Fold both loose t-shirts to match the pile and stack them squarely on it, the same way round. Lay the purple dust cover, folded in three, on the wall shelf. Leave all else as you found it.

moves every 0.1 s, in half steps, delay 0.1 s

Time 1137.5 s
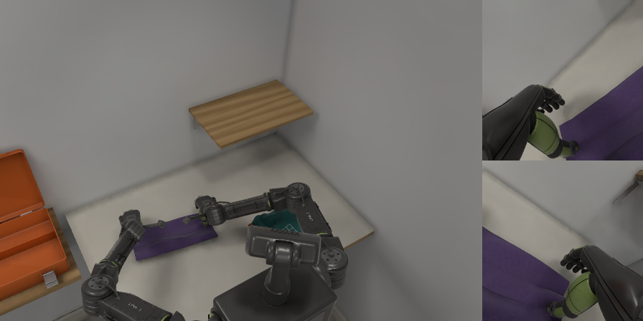C545 R480855528493598520469479593070t515504624i521589625m504590625r487590622l473590609e566795498 L418854506493598520531521407070t515495624i521411625m504411626r487411622l473412610e418790400

R495484511504500501500 L503472495498500500500e499478504
R495482513504500501500 L505474489496500499500
R493484513 L506478483496500499500
R492486515502500500500 L506478481496500499500
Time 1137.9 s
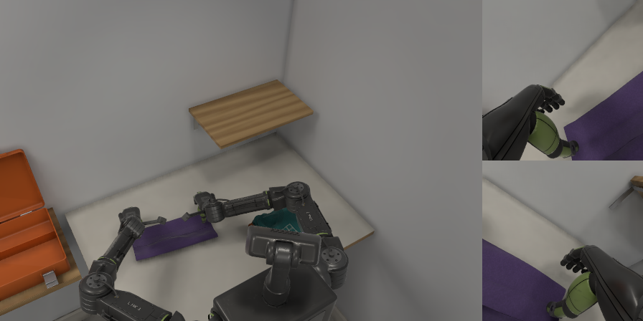C545 R479852531492597523469476592070t515504624i521589625m504590625r487590622l473590609e565794498 L418849504494598518531519407070t515495624i521411625m504411626r487411622l473412610e418786400

R492490517504500501500 L509482479496500499500
R492492519 L509488478494500499500
R494496517504500501500 L508492475494498499500
R494500515 L506492475494496499500
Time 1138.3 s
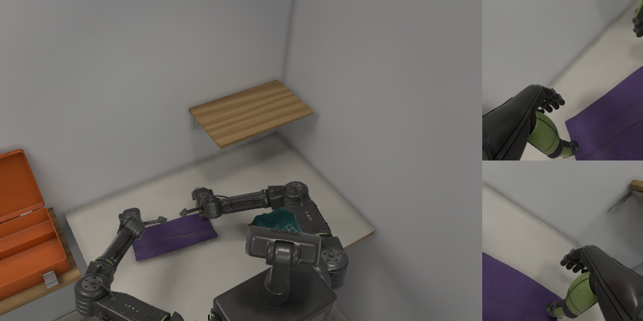C545 R476850535492597524469474592070t515504624i521589625m504590625r487590622l473590609e564793498 L420846500495599515532515406070t515495624i521411625m504411626r487411622l473412610e416783397

R495504513 L506494475495496497500
R493506511501500502500 L506496475495496497500
R495506511 L506498473494496499500
R495506511 L506498475494496499500
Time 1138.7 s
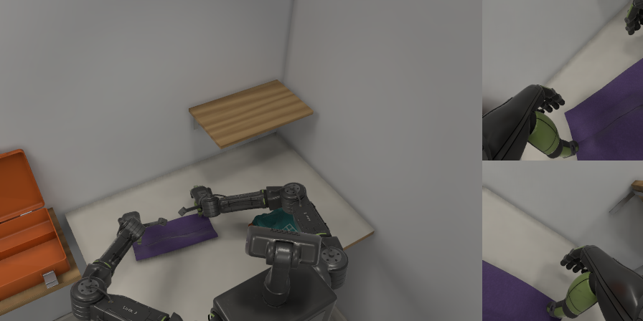C545 R475852538491596526469473591070t515504624i521589625m504590625r487590622l473590609e562795498 L421845493496599510535511407070t515495624i521411625m504411626r487411622l473412610e414782393

R495504511 L506498475494496499500
R495504511 L508500475493496496500
R496504509 L506500481
R499502506 L505500487496498499500e500490498
